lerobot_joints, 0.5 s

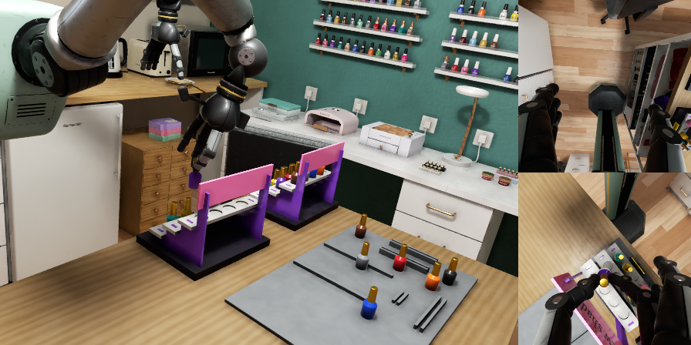R joints 16 130 -19 132 -72 47 67, 240 -424 1076, -28 19 -94, 58 81 -1, 8, tips 0 -15 145, 23 78 145, 0 12 147, -23 78 145. L joints 135 7 -128 77 -71 50 -116, 584 79 1158, 0 0 -100, 0 -100 0, 126, tips 0 76 145, 23 -74 147, 0 -74 147, -23 -74 147. Torso joints 732. Base. Camera -410 -1034 1397, 77 54 -34, 61 -78 14
{"right_j1.pos": 15.8, "right_j2.pos": 130.1, "right_j3.pos": -19.2, "right_j4.pos": 132.1, "right_j5.pos": -72.1, "right_j6.pos": 46.6, "right_j7.pos": 66.5, "right_grip.pos": 7, "right_thumb_x.pos": 0.0, "right_thumb_y.pos": -14.6, "right_thumb_z.pos": 144.7, "right_index_x.pos": 23.0, "right_index_y.pos": 77.6, "right_index_z.pos": 145.0, "right_middle_x.pos": 0.0, "right_middle_y.pos": 11.6, "right_middle_z.pos": 146.7, "right_ring_x.pos": -23.0, "right_ring_y.pos": 78.1, "right_ring_z.pos": 144.5, "left_j1.pos": 134.6, "left_j2.pos": 6.8, "left_j3.pos": -127.7, "left_j4.pos": 77.4, "left_j5.pos": -71.4, "left_j6.pos": 49.5, "left_j7.pos": -116.4, "left_grip.pos": 100, "left_thumb_x.pos": 0.0, "left_thumb_y.pos": 75.7, "left_thumb_z.pos": 144.9, "left_index_x.pos": 23.0, "left_index_y.pos": -74.0, "left_index_z.pos": 146.6, "left_middle_x.pos": 0.0, "left_middle_y.pos": -74.0, "left_middle_z.pos": 146.6, "left_ring_x.pos": -23.0, "left_ring_y.pos": -74.0, "left_ring_z.pos": 146.6, "t1.pos": 731.7, "forward.pos": 0.0, "left.pos": 0.0, "turn_left.pos": 0.0}

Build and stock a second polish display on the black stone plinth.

{"right_j1.pos": 13.2, "right_j2.pos": 121.2, "right_j3.pos": -25.5, "right_j4.pos": 135.0, "right_j5.pos": -67.5, "right_j6.pos": 33.5, "right_j7.pos": 73.8, "right_grip.pos": 0, "right_thumb_x.pos": 0.0, "right_thumb_y.pos": -1.1, "right_thumb_z.pos": 139.1, "right_index_x.pos": 23.0, "right_index_y.pos": 77.6, "right_index_z.pos": 145.1, "right_middle_x.pos": 0.0, "right_middle_y.pos": -8.3, "right_middle_z.pos": 137.0, "right_ring_x.pos": -23.0, "right_ring_y.pos": 78.2, "right_ring_z.pos": 144.5, "left_j1.pos": 134.7, "left_j2.pos": 7.1, "left_j3.pos": -127.5, "left_j4.pos": 77.7, "left_j5.pos": -71.4, "left_j6.pos": 49.3, "left_j7.pos": -116.3, "left_grip.pos": 100, "left_thumb_x.pos": 0.0, "left_thumb_y.pos": 75.7, "left_thumb_z.pos": 144.9, "left_index_x.pos": 23.0, "left_index_y.pos": -74.0, "left_index_z.pos": 146.6, "left_middle_x.pos": 0.0, "left_middle_y.pos": -74.0, "left_middle_z.pos": 146.6, "left_ring_x.pos": -23.0, "left_ring_y.pos": -74.0, "left_ring_z.pos": 146.6, "t1.pos": 731.8, "forward.pos": 0.1, "left.pos": 0.0, "turn_left.pos": 0.0}
